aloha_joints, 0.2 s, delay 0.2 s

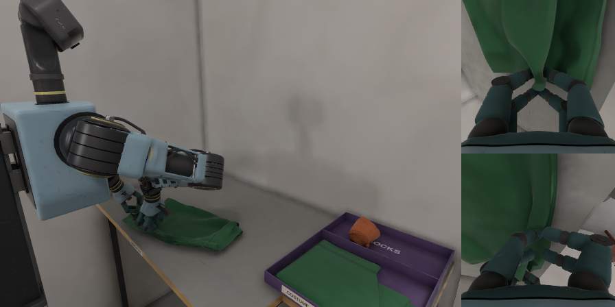R joints 67 4 -106 95 -121 63 87, 319 115 36, 5 22 -97, -97 -20 -10, 0, tips 1 0 133, 19 13 105, -19 13 105, -19 -13 105. L joints -13 84 -41 134 6 -46 77, 344 294 43, 53 -4 -85, -85 8 -53, 1, tips 18 11 129, 19 -7 130, -19 -5 129, -19 6 129. Torso joints 768. Base. Camera -84 -747 574, 66 70 -27, 72 -69 -3
[-0.227, 1.466, -0.715, 2.332, 0.102, -0.796, 1.343, 0.01, 0.018, 0.011, 0.129, 0.019, -0.007, 0.130, -0.019, -0.005, 0.129, -0.019, 0.006, 0.129, 1.162, 0.067, -1.858, 1.655, -2.115, 1.101, 1.527, 0.00, 0.001, 0.000, 0.133, 0.019, 0.013, 0.105, -0.019, 0.013, 0.105, -0.019, -0.013, 0.105, 0.768, 0.000, 0.000, 0.000]

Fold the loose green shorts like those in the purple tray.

[-0.225, 1.472, -0.715, 2.335, 0.118, -0.799, 1.335, 0.15, 0.019, 0.018, 0.131, 0.019, -0.018, 0.131, -0.019, -0.018, 0.131, -0.019, 0.017, 0.131, 1.161, 0.065, -1.858, 1.652, -2.114, 1.101, 1.526, 0.00, 0.001, 0.000, 0.132, 0.019, 0.013, 0.105, -0.019, 0.013, 0.106, -0.019, -0.012, 0.105, 0.768, 0.000, 0.000, 0.000]
